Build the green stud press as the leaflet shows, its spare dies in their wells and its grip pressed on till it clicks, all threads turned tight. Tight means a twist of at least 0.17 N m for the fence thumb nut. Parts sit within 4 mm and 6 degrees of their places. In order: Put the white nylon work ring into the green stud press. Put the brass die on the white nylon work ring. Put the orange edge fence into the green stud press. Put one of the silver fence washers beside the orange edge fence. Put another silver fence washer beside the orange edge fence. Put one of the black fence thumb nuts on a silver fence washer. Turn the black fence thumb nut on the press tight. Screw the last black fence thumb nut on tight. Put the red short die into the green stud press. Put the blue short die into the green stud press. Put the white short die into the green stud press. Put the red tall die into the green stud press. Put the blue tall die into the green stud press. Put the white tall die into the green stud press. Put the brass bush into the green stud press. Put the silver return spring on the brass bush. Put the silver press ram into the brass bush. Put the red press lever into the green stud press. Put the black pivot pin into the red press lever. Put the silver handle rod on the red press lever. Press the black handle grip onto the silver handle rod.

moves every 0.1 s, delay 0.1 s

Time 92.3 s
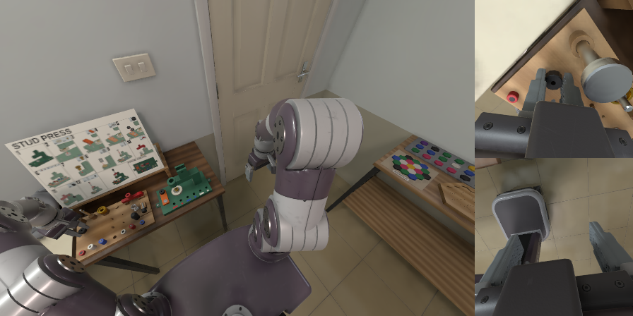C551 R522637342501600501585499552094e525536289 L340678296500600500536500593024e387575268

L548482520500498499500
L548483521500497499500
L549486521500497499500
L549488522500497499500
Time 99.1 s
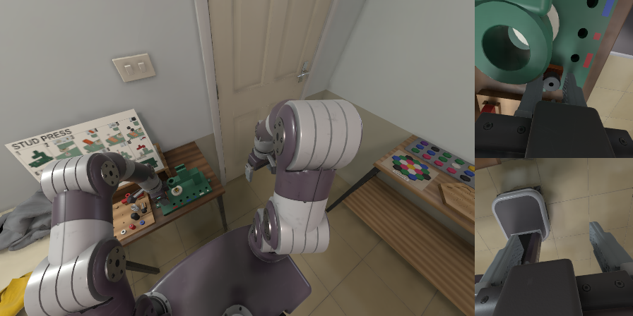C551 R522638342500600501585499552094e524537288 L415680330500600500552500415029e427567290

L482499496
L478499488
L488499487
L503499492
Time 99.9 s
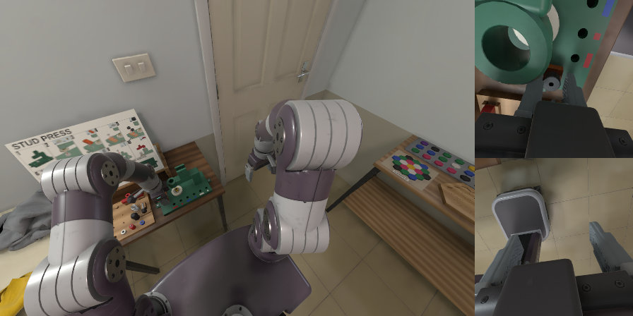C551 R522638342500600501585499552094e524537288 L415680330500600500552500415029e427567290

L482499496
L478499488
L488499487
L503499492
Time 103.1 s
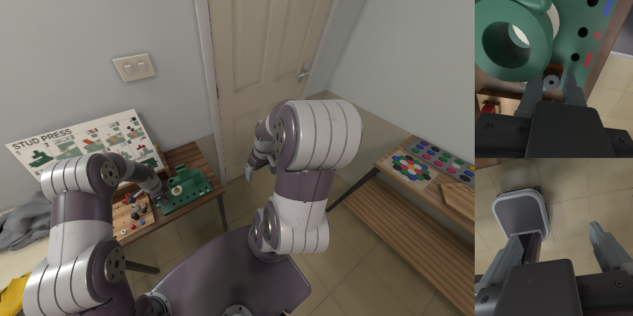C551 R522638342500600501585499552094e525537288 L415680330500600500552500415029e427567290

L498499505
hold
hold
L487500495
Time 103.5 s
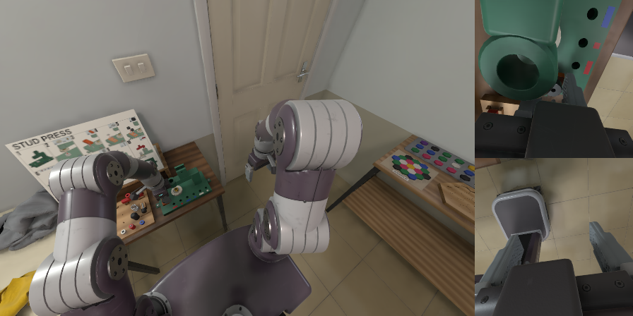C551 R522638342500600501585499552094e524537289 L415680332500600499552499415029e426568291

L478500488
L482499485
L496499488
L513499499
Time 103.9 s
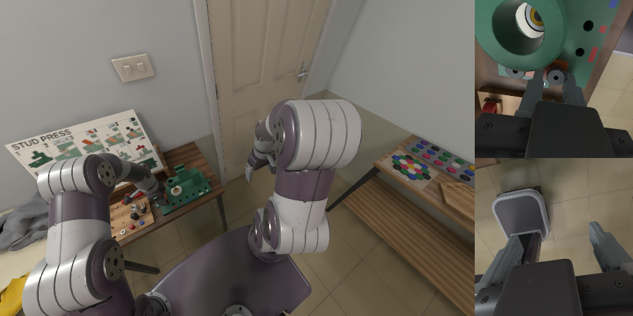C551 R522638342500600501585499552094e524537289 L410680327501600500552499415029e423566288

L522499509
L517499512
L505499510
L493499503
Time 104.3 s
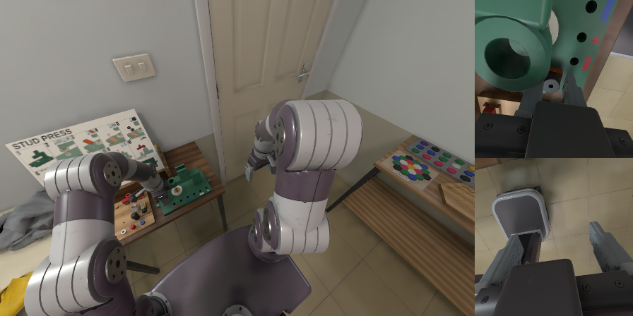C551 R522638342500600501585499552094e524537288 L415680331500600500552500415029e427567290

L488500496
L491500494
L496499494501501500480
hold
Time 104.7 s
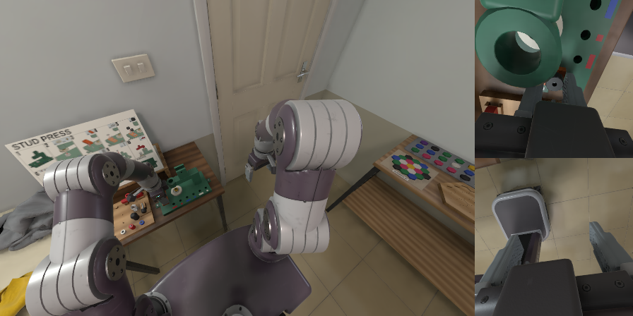C551 R522638342500600501585499552094e524537289 L412680330500600500552500415029e425567290

hold
L500499499500500501500
L500499499500501501500
L500499499500507500500
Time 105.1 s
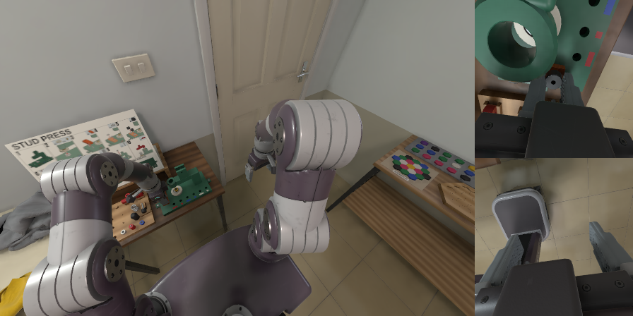C551 R522638342500600501585499552094e524537289 L412680329500600500552499415024e425567289

L500499499500513500500
L499499499500515500500
L500499499500513500500
L500499499500508500500
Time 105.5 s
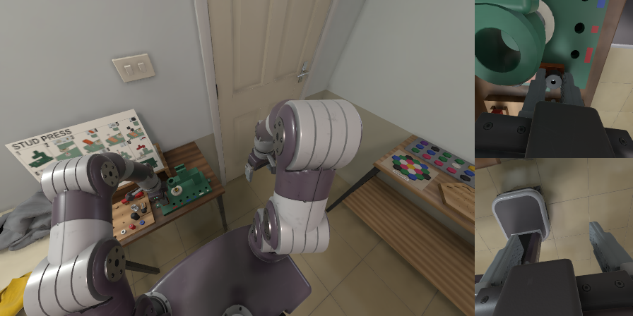C551 R522638342500600501585499552094e524537289 L412680329500600499538499407024e425567290

hold
hold
L500499499501501500510
L500499499501501500509
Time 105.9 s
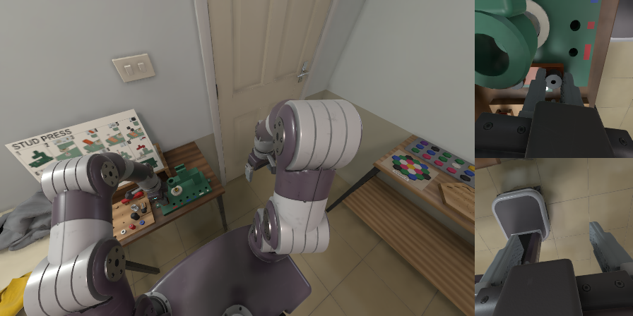C551 R522638342500600501585499552094e524537289 L412680329500600499534499406023e425567289

hold
hold
L500498499
L500493499
L498488498500498500500
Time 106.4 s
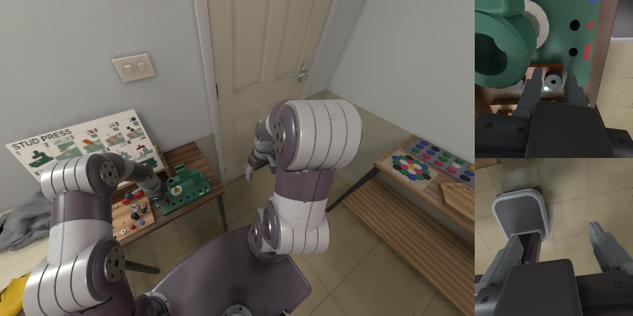C551 R522638342500600501585499552094e524537289 L412679329500600500533500406032e425566289

L490487490500492500500
L479489481501484500500
L468488473501476500500
L461487468501471499497
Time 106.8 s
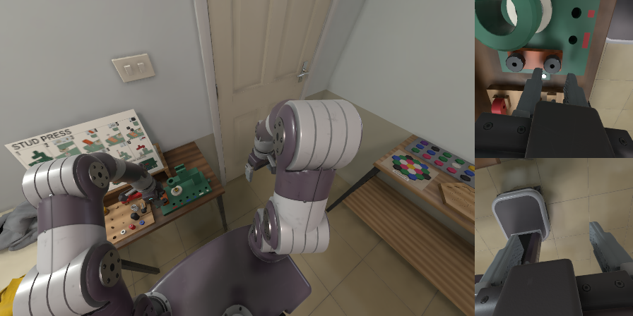C551 R522638342500600500585500552094e524537289 L406674324500600501547501412032e421561283

L458487465501468499500
L459488465501468500500
L459490465501469500500
L459493465501469500500
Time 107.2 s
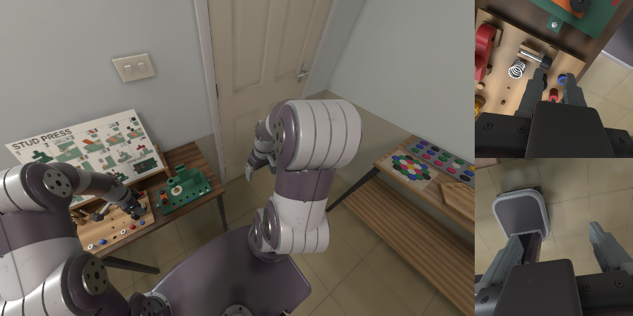C551 R522638342500600500585500552094e524537289 L390669311501600504581502441029e413556273

L459497466501469500500
L459500466501469500500
L459504466501469500500
L459507465501469500500
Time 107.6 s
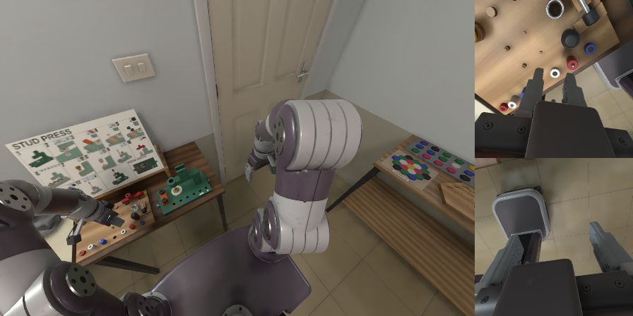C551 R522638342500600501585500552094e524537289 L373669297500600506598501482029e404557264

L458510465501469500500
L458512464501468500497
L459513465501469500500
L463513469501472500500
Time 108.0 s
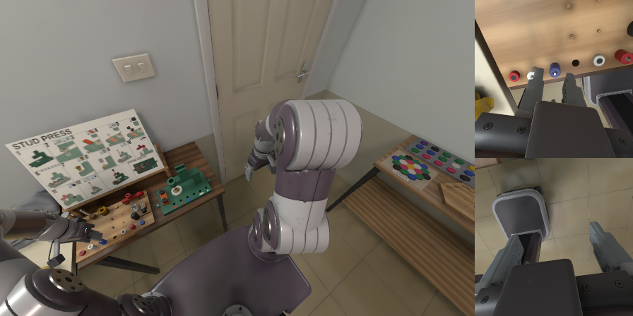C551 R522638342500600501585499552094e524537289 L356673283498600507596500527026e393562257

L473515477501479501500
L483516485500487501500
L493511493500494501500
L498503498
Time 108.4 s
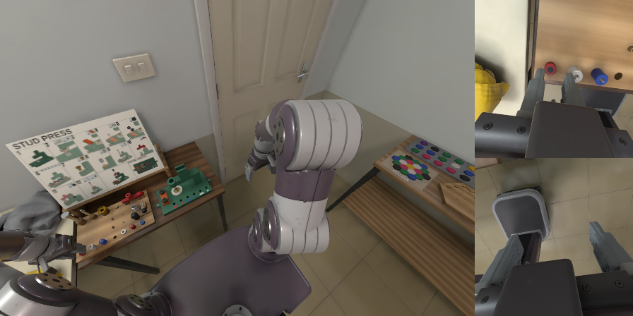C551 R522638342500600501585499552094e524537289 L346679274496600508586499551026e387567254

hold
hold
hold
L501504500
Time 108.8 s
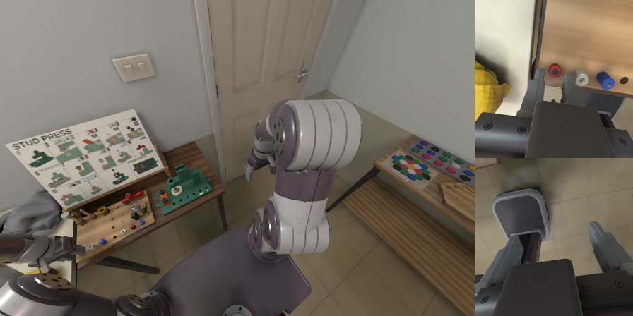C551 R522638342500600501585499552094e524537289 L345680274495600508586500552026e387567254

L502508500499499500500
L502509499
L501507499500500500500
L501506499
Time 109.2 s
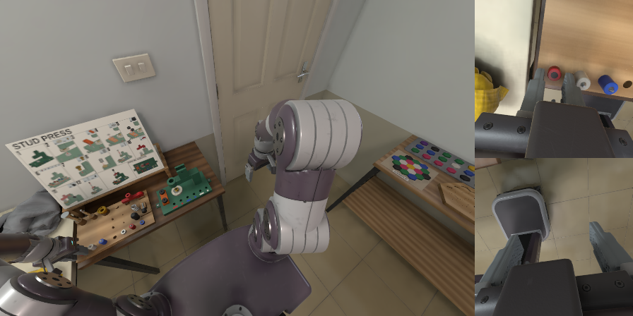C551 R522638342500600501585499552094e524537289 L346683274496600507585500552026e386569255

L501504500
hold
hold
L501499499500500500483
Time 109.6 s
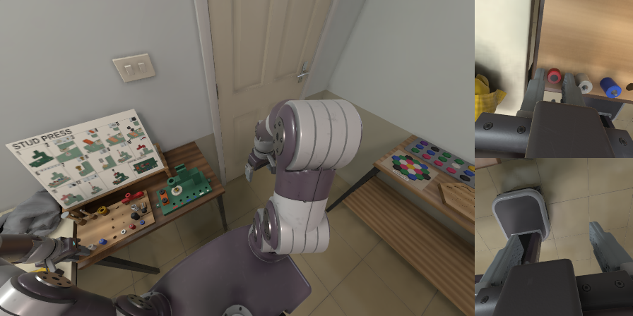C551 R522638342500600501585499552094e524537289 L346685274496600507585500552026e385570255

hold
hold
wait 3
L500491500
L501482500
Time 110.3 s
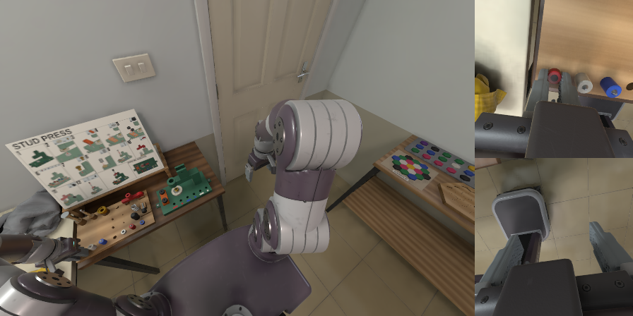C551 R522638342500600501585499552094e524537289 L346685274496600507585500552018e386570255

L504472501
L509468504
L520469513
L533476521
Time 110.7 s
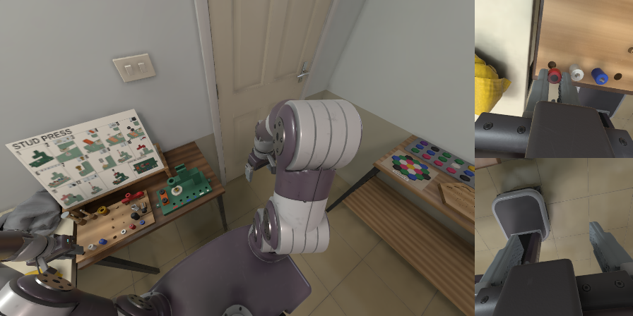C551 R522638342501600501585499552094e524537289 L348673276495600507585500552018e393561254

L541483526
L544488528
L545491529
L546493529
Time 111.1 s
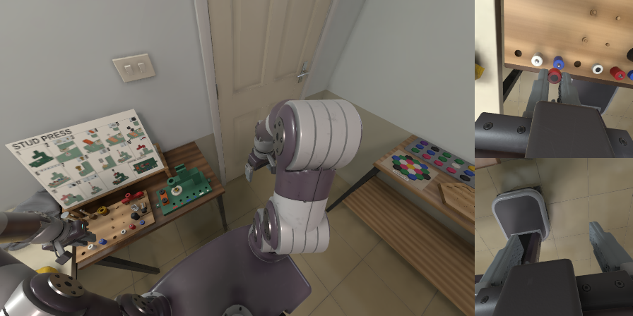C551 R522638342501600501585499552094e524537289 L362667285495600507585501552018e401555258

L547495529
L547497530
L546499530501501499500
L546502530
